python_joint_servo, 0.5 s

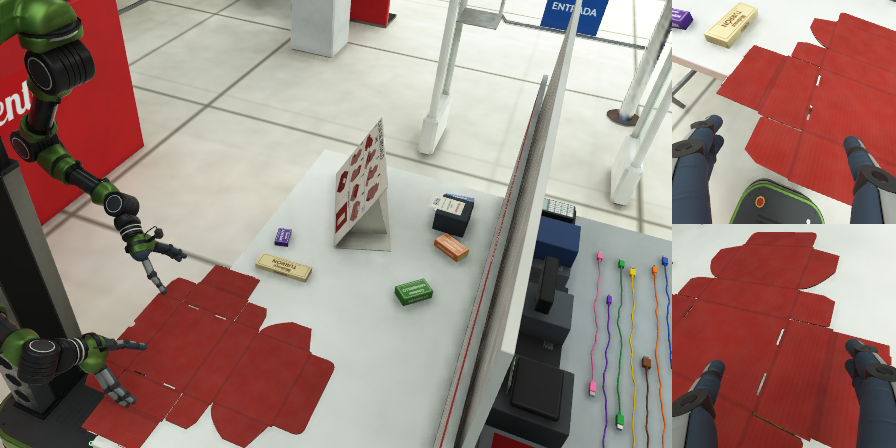R joints 14 -13 106 59 -93 41, 472 -156 79, 59 33 -73, 41 -91 -8, 126, tips 0 -75 146, 12 74 147, -12 74 146. L joints -9 -43 124 46 -34 72, 352 167 77, 66 13 -74, 28 -96 8, 126, tips 0 75 145, 12 -74 147, -12 -74 146. Torso joints 686. Base. Camera 1170 -736 1261, -26 72 -65, 92 38 6
right.servo_j([0.247, -0.227, 1.857, 1.036, -1.618, 0.709])
right.gripper.move(0.126)
right.move_thumb(0.000, -0.075, 0.146)
right.move_index(0.012, 0.074, 0.147)
right.move_middle(-0.012, 0.074, 0.146)
left.servo_j([-0.150, -0.745, 2.158, 0.806, -0.597, 1.259])
left.gripper.move(0.126)
left.move_thumb(0.000, 0.075, 0.145)
left.move_index(0.012, -0.074, 0.147)
left.move_middle(-0.012, -0.074, 0.146)
torso.move(0.686)
base.move(0.000, 0.000, 0.000)

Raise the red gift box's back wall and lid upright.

right.servo_j([0.320, -0.013, 1.643, 1.276, -1.550, 0.735])
right.gripper.move(0.101)
right.move_thumb(0.000, -0.057, 0.145)
right.move_index(0.012, 0.056, 0.147)
right.move_middle(-0.012, 0.056, 0.147)
left.servo_j([-0.184, -0.406, 2.091, 0.522, -0.991, 2.038])
